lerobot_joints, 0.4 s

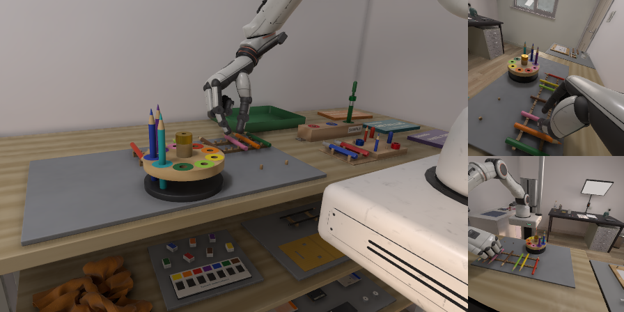R joints 8 51 72 -113 -100 110, 616 44 61, -36 3 -93, 6 100 1, 4, tips 22 48 176, 23 85 178, 9 62 105, -14 57 94, -30 55 84. Torso joints 507. Base. Camera -51 464 273, 79 -50 -35, -52 -85 4
{"j1.pos": 8.4, "j2.pos": 51.2, "j3.pos": 71.7, "j4.pos": -113.4, "j5.pos": -100.2, "j6.pos": 110.0, "grip.pos": 3, "thumb_x.pos": 21.7, "thumb_y.pos": 48.2, "thumb_z.pos": 176.2, "index_x.pos": 22.6, "index_y.pos": 84.7, "index_z.pos": 178.2, "middle_x.pos": 8.8, "middle_y.pos": 61.8, "middle_z.pos": 105.3, "ring_x.pos": -14.1, "ring_y.pos": 56.9, "ring_z.pos": 93.8, "little_x.pos": -29.9, "little_y.pos": 55.5, "little_z.pos": 84.2, "t1.pos": 506.5, "forward.pos": 0.0, "left.pos": 0.0, "turn_left.pos": 0.0}

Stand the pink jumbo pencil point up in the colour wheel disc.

{"j1.pos": 8.3, "j2.pos": 51.5, "j3.pos": 71.5, "j4.pos": -113.9, "j5.pos": -99.6, "j6.pos": 109.8, "grip.pos": 3, "thumb_x.pos": 22.4, "thumb_y.pos": 48.1, "thumb_z.pos": 176.2, "index_x.pos": 22.1, "index_y.pos": 83.9, "index_z.pos": 178.1, "middle_x.pos": 9.1, "middle_y.pos": 62.0, "middle_z.pos": 105.1, "ring_x.pos": -14.1, "ring_y.pos": 56.8, "ring_z.pos": 93.3, "little_x.pos": -30.0, "little_y.pos": 55.9, "little_z.pos": 83.9, "t1.pos": 506.5, "forward.pos": 0.0, "left.pos": 0.0, "turn_left.pos": 0.0}
